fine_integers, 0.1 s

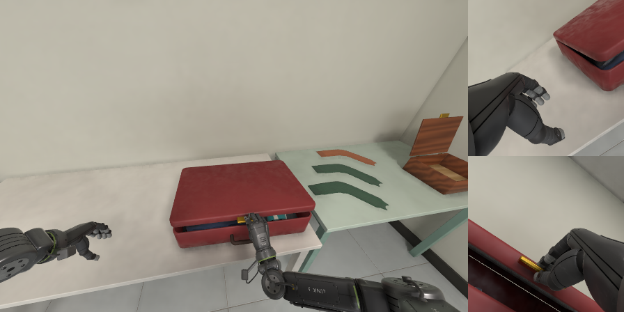R 493 -111 939, 91 17 -37, 38 0 93, 4, tips 12 27 105, 17 43 106, 3 44 104, -11 44 101, -23 42 91. L 429 332 1001, 0 -18 -98, -100 0 0, 48, tips 13 -9 105, 18 -70 106, 4 -69 105, -11 -70 102, -23 -72 91. Base. Head -8 35. Camera 142 -11 1481, 81 -11 -58, -14 -99 0
49331,-11064,93901,14343,16067,11542,366,1227,2731,10470,1741,4282,10559,332,4431,10429,-1073,4364,10131,-2281,4233,9109,42869,33221,100064,21242,-21311,1863,4819,1277,-871,10461,1800,-6957,10555,363,-6942,10532,-1074,-7029,10227,-2293,-7237,9126,0,0,0,-1386,6098

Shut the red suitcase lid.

48956,-11139,93025,14385,15985,11493,0,1597,5210,9411,1744,3721,10346,355,4276,10377,-991,4015,9989,-2378,4235,9110,42817,33203,100082,21242,-21308,1861,4816,1275,-831,10447,1803,-6975,10556,367,-6947,10528,-1040,-7054,10167,-2286,-7242,9122,-15,0,0,-1384,6103
